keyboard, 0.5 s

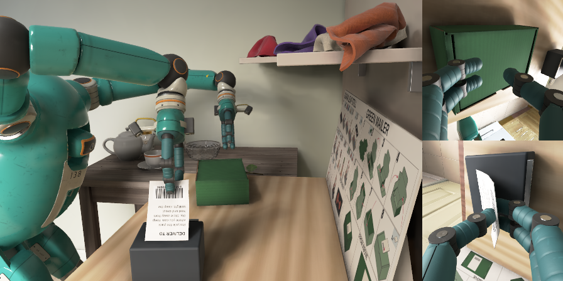R -85 227 666, -1 89 -45, 4 45 89, 0, tips 0 -4 144, 12 8 147, -12 10 147. L 47 247 1134, 0 77 -64, 0 -64 -77, 24, tips 0 21 146, 12 -20 147, -12 -20 147. Base. Camera 1192, -1 21 98, 100 4 0

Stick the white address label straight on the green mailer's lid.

R> d13 r32 w39 i5 q14 index 0 2 2 L> x1
